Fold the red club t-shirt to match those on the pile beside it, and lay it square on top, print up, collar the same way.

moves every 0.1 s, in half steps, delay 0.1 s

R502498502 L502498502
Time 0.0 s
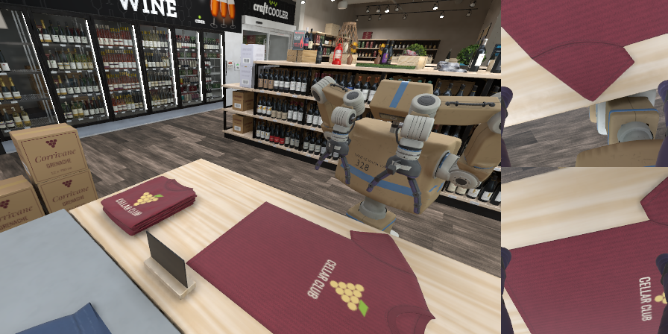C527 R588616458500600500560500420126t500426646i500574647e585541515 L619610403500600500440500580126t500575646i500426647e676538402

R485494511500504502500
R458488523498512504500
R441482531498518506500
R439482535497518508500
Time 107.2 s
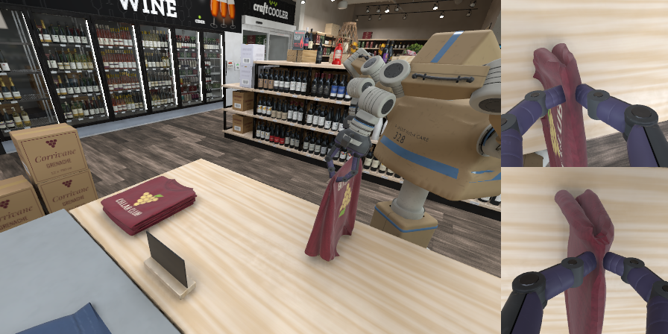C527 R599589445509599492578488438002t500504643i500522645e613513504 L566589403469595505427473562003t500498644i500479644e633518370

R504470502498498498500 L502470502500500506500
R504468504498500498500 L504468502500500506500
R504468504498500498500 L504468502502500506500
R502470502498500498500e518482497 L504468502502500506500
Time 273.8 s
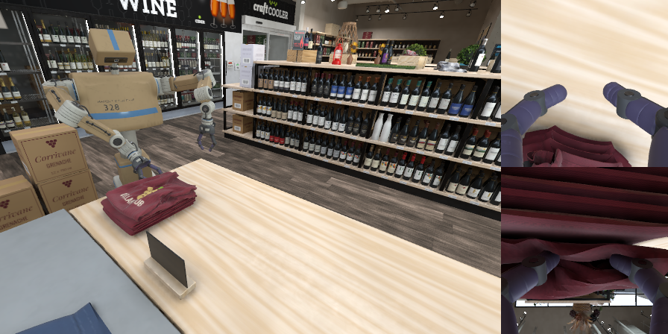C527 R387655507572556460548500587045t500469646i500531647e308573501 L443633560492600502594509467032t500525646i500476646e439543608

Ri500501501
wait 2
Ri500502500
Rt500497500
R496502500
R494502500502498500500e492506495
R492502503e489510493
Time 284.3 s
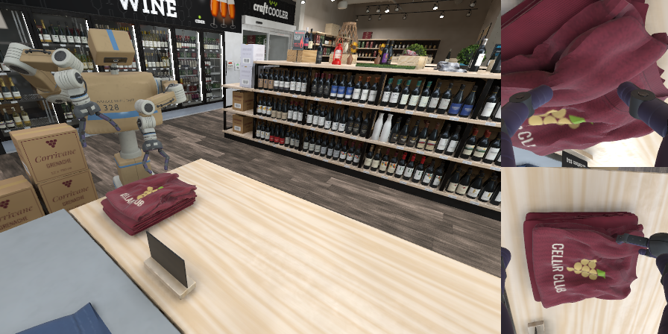C527 R345592486515597519561476576126t500425646i500574647e282519496 L390642507522592469589495546058t500538646i500464646e404559570

L492508497488470499500
L492508497488470499500
L494504500490478499500
L498500502
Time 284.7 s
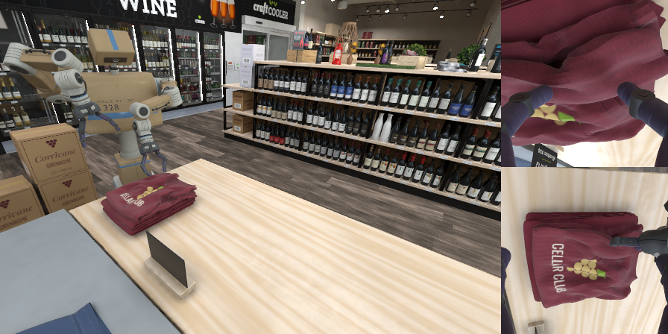C527 R345592486515597519561476576126t500425646i500574647e282519496 L389644506530590467576499565058t500538646i500464646e398563568

hold
hold
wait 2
L500496502
L500496500
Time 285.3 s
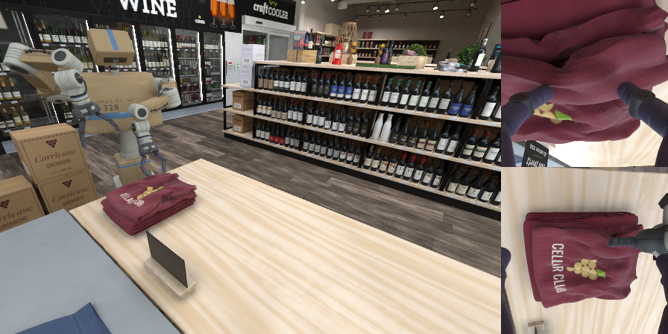C527 R345592486515597519561476576126t500425646i500574647e282519496 L389644506531589467573500568058t500538646i500464646e397563568

hold
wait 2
L502500504
L502506504
L500510504
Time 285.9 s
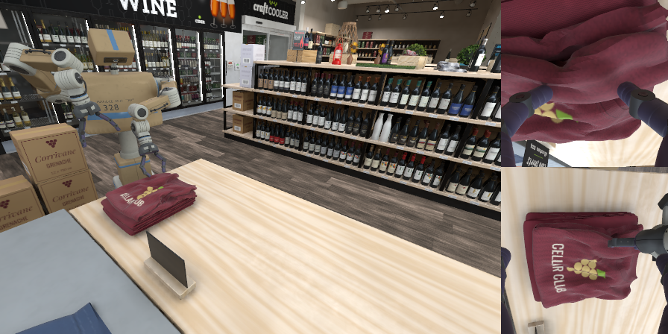C527 R345592486515597519561476576126t500425646i500574647e282519496 L389644505531589467573500568058t500538646i500464646e397564568

L500508504
L500508504
L502510504500498500500e492502497
L500508504
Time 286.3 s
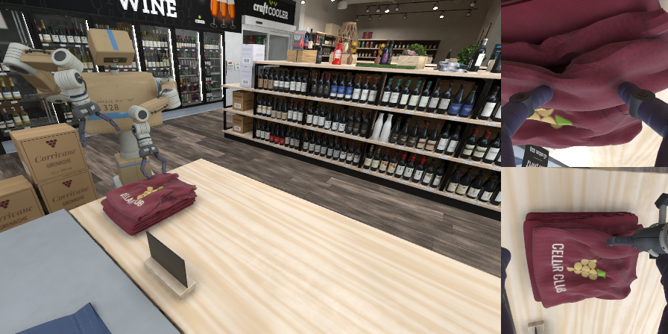C527 R345592486515597519561476576126t500425646i500574647e282519496 L389647505531589467573500568058t500538646i500464646e396565568

L500508504
L500508504
L502508504
L500508504
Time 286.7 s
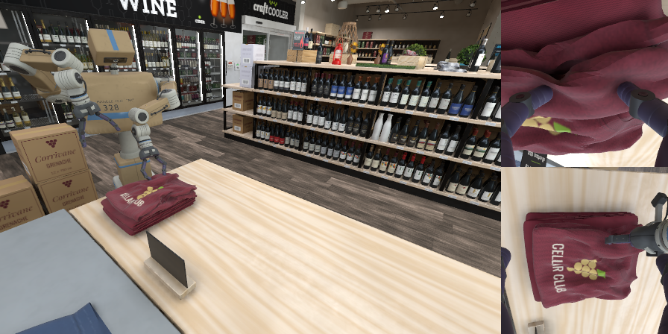C527 R345592486515597519561476576126t500425646i500574647e282519496 L389649505532589467573500569058t500538646i500464646e396566567

L500510504
L500508504
L500504504
L500504504
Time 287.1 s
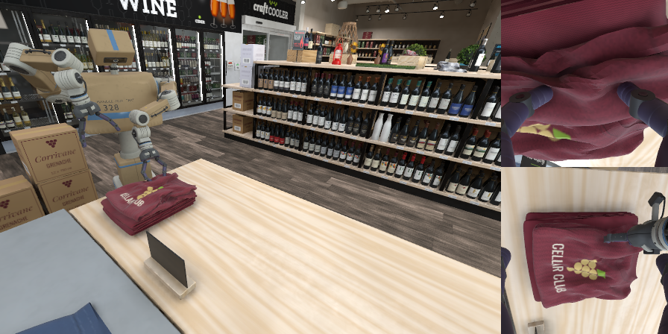C527 R345592486515597519561476576126t500425646i500574647e282519496 L389652505532589467573500569058t500538646i500464646e395567568

L500504504
L500504504i500499500
L502504504t500500501
L502504504i500499501
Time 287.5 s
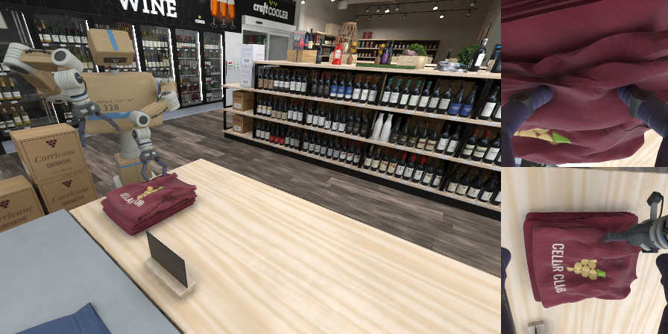C527 R345592486515597519561476576126t500425646i500574647e282520496 L389653505532589467573500569058t500538646i500463646e395568568

hold
L500504504
L500506502
L500496504
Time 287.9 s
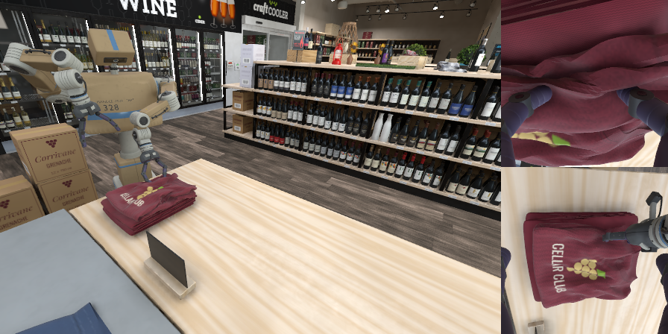C527 R345591486515597519561476576126t500425646i500574647e282520496 L389654505531589467573500569058t500537646i500463647e395569568

hold
L502498504
hold
hold
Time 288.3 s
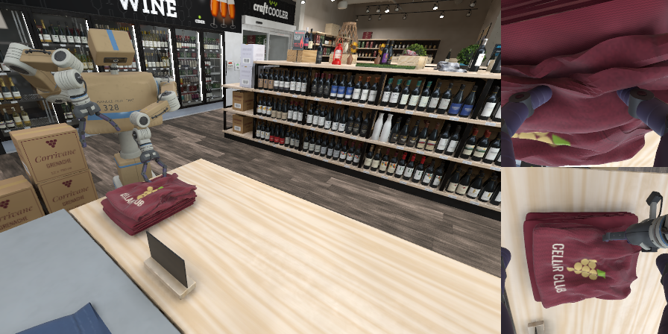C527 R345592486515597519561476576126t500425646i500574647e282520496 L389654506531589467573500569058t500537647i500463647e395569568

Lt500500499
hold
L500500504i500501499
hold
L498500506
L495500508
L493500509
L491500509i500500501
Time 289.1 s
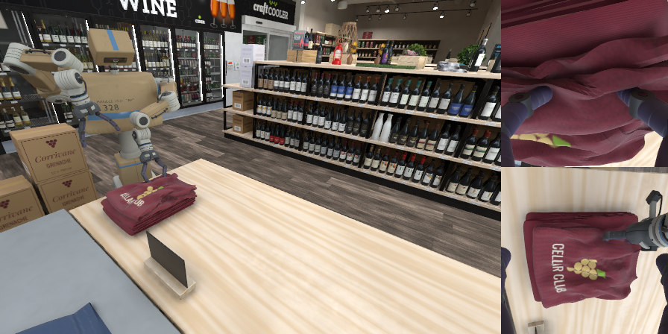C527 R345592486515597519561476576126t500425646i500574647e282520496 L388654506532589467573500569058t500537646i500463646e395569568

L491500509t500501501
L491498511502500502500
L493498511
L493500509
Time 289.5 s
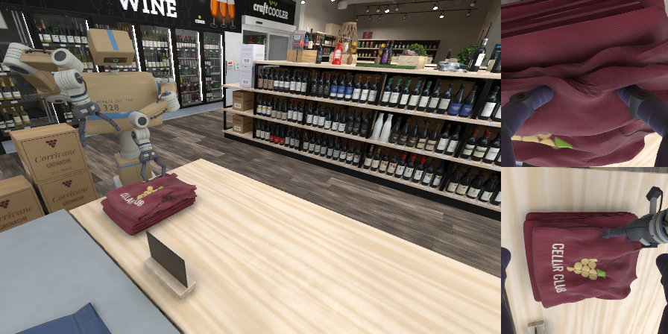C527 R345592486515597519561476576126t500425646i500574647e282520496 L387654507531589467573500569058t500538646i500464647e395569568

L491500509500500500500
L491500511i500499500
L491500511t500499500
L493500509
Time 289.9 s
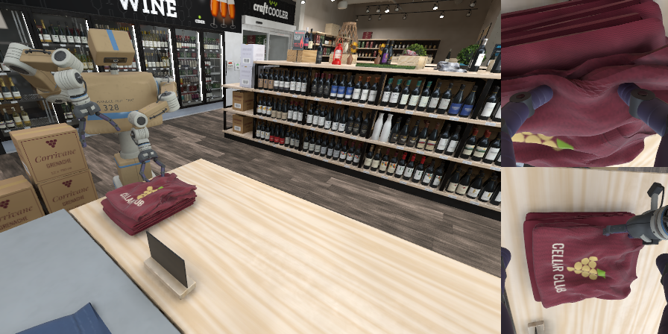C527 R345592486515597519561476576126t500425646i500574647e282520496 L385654508531589467573500569058t500538646i500463647e395569568

L491500509
L491500509
hold
L498498506t500499499
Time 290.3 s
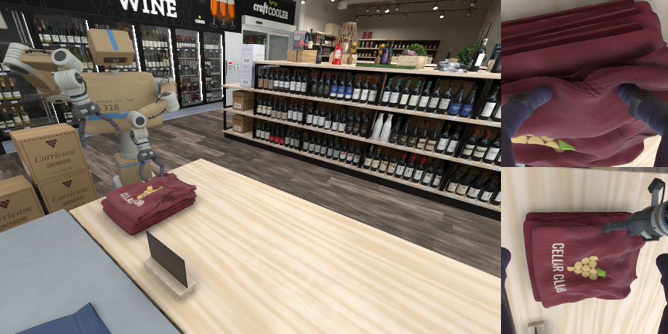C527 R345592486515597519561476576126t500425646i500574647e282520496 L384654509531589467573500569059t500538646i500463647e395569568

hold
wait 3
L498500506
L495500508498500500500t500500501
L493500507i500501500
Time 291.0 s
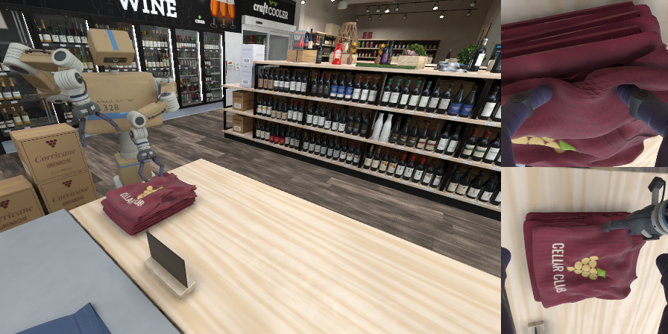C527 R345592486515597519561476576126t500425646i500574647e282520496 L383654510531589467573500569058t500537645i500463647e394570568

L493500507
L491500509
L491500509
L493500509
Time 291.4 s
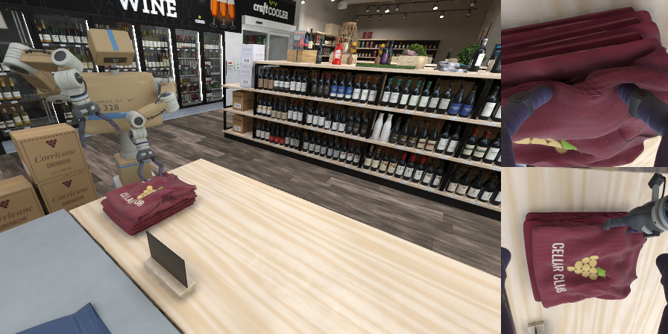C527 R345592486515597519561476576126t500425646i500574647e282519496 L382654511531589467573500568058t500538646i500463647e394570567

L493500509
L491500509t500499500
L491500507
hold
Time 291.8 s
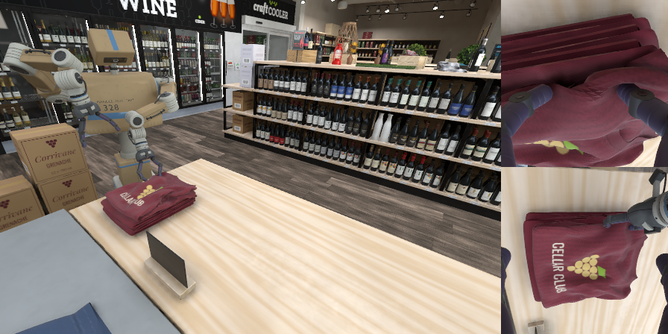C527 R345592486515597519561476576126t500425646i500574647e282520496 L381655512532589467573500568058t500538646i500463647e393570567

hold
hold
L496492506
L493486507500500504500
L496482506
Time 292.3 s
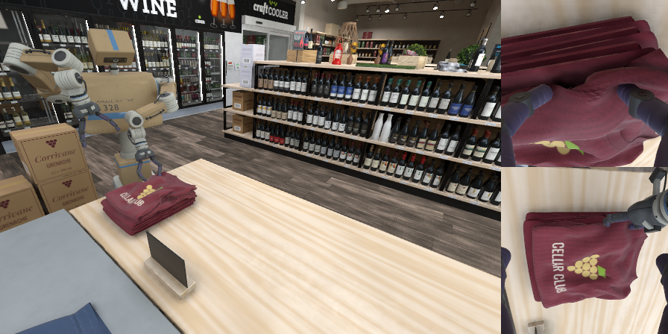C527 R345592486515597519561476576126t500425646i500574647e282520496 L380654512531589467573500568058t500538646i500463647e393570567

L500480504e504478498
L504478504e498474496
L505472506e504472498
L507470507t500501500e504466498
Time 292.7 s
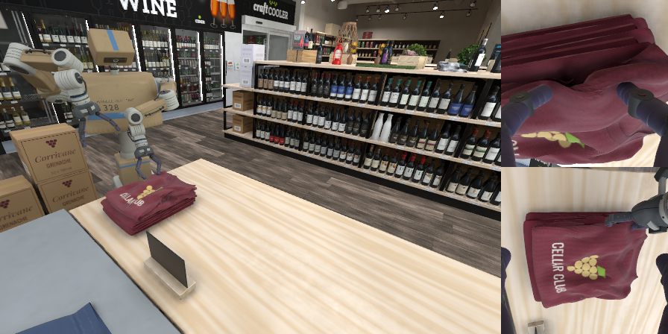C527 R345592486515597519561476576126t500425646i500574647e282519496 L380650512530589467573501568057t500537646i500463647e395565567

L509468507e508466501
L509466509e508462501
L511468509e506460500
L517470507504508500500e519470508
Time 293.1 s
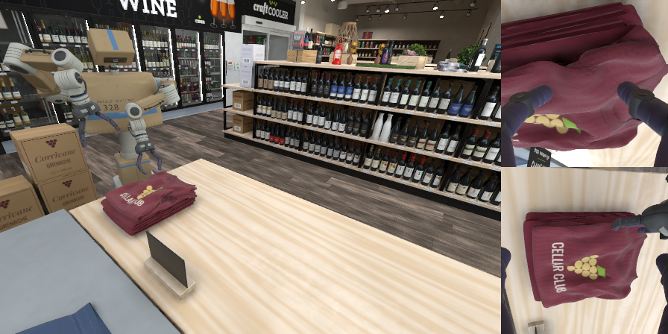C527 R345591486515597519561476576126t500425646i500574647e282520496 L381644513530589466573501568058t500538646i500463647e396558567

L527470508506516502500e537472515
L537476509508524503500
L543474510510530503500
L546472508510534505500
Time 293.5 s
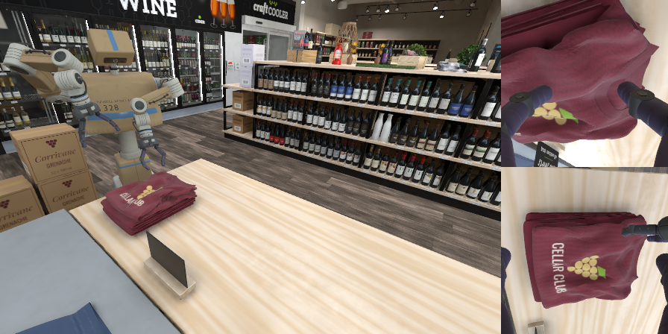C527 R345592486515597519561476576126t500425646i500574647e282520497 L388638515525591467582499558058t500538646i500463647e406550572

L546474508510534505500
L544476508510532505500
L543476510510532505500
L544476508510532503500
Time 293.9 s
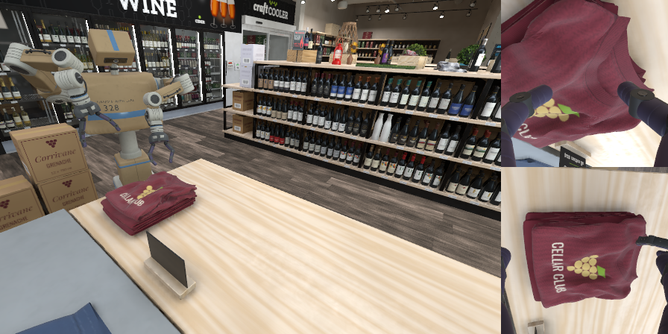C527 R345591486515597519561476576126t500425646i500574647e282520496 L397633516513594469594499535058t500538646i500463647e417546579

L546474508510534503500
L544474508510532503500
L544474508510532503500
L544476508510534503500
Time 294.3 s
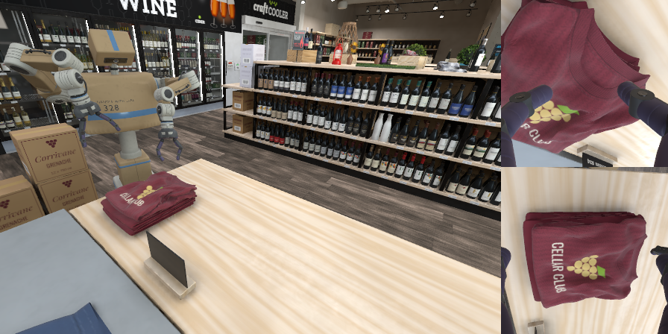C527 R345592486515597519561476576126t500425646i500574647e282520496 L406629517505596473599499515058t500538646i500463647e421543583

L540478507510530503500
L524484506506518502500
hold
hold
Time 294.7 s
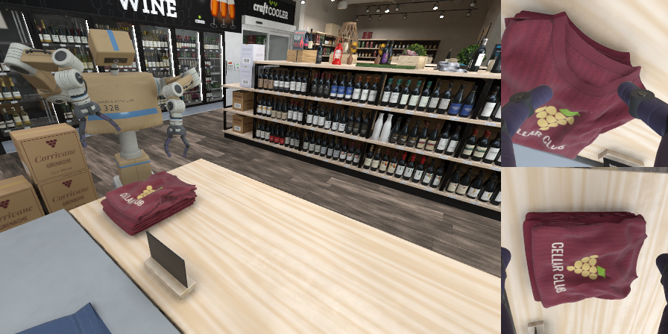C527 R345592486515597519561476576126t500425646i500574647e282520496 L414625518497598479600501493058t500538646i500463647e422540585

hold
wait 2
L498500502
hold
L498498502
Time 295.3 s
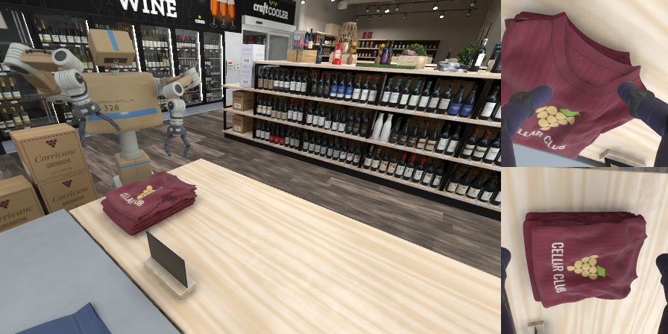C527 R345591486515597519561476576126t500425646i500574647e282520496 L413625518498598479600501494058t500538646i500463647e422540585

hold
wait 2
B504499497
B511498491
B518497484
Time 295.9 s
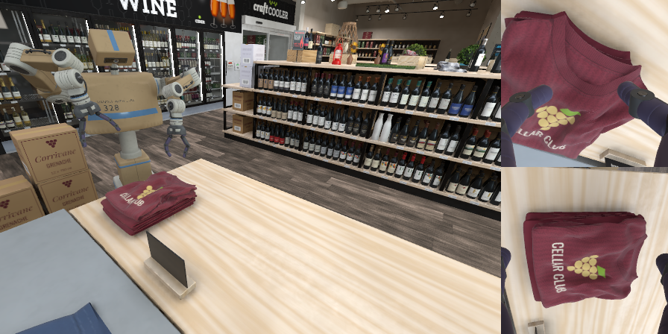C527 R345591486515597518561476576126t500425646i500574647e282520496 L413625517498598479600501493058t500538646i500463647e422541584

B525496478
B530495474
B534494471
B536493469
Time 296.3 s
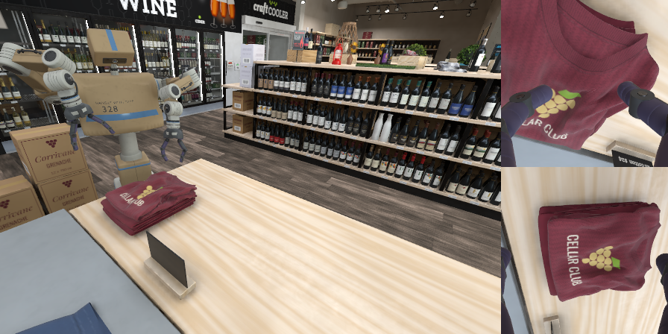C527 R342592472517597518566476571126t500425646i500574647e280520486 L412625499496598479599501486058t500538646i500463647e426541562

B536493469
B536494469
B533494471
B529495475
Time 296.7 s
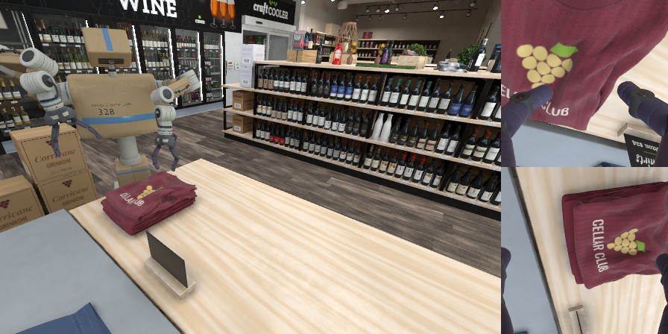C527 R337592458518597516572476565126t500425646i500574647e277520478 L409625478494598480598501478058t500538646i500463647e428541544

B524496480
B516497486
B508499493
hold
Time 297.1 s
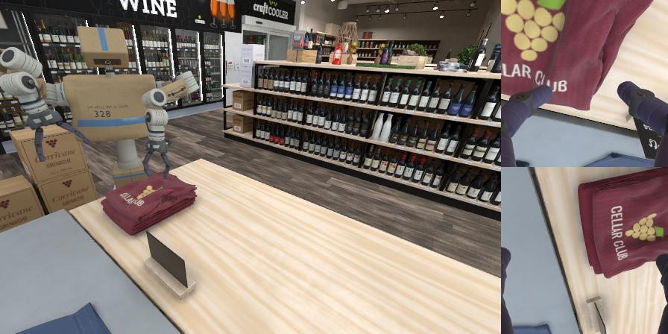C527 R333592447519597515576476560126t500425646i500574647e273519471 L406625463493598480596501472058t500538646i500463647e429540527

hold
hold
hold
hold
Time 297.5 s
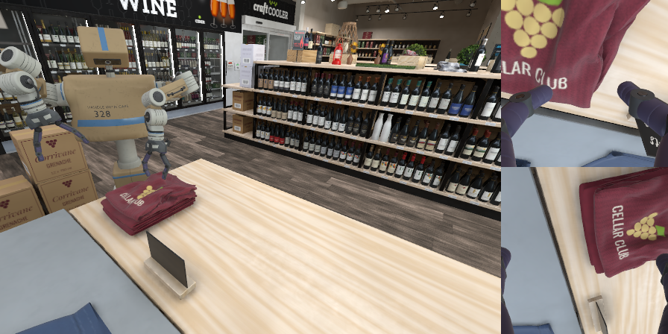C527 R333591447519597515576476561126t500425646i500574647e274520471 L406625463493598480596501472058t500538646i500463647e429540526

hold
hold
R503496518500498500500 L498504504500486500500
R506496531500496500500 L496512504498474500500
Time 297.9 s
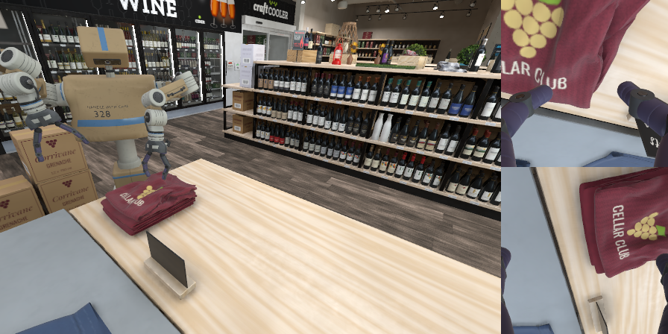C527 R333592447519597515576476560126t500425646i500574647e274520471 L406625463493598480596501472058t500538646i500463647e429541526

R505496537500494500500 L494514503498470500500
R507496539500494500500 L496514502498468500500
R507496537500494500500 L496514502498468498500
R505496535500494500500 L496514504498470498500
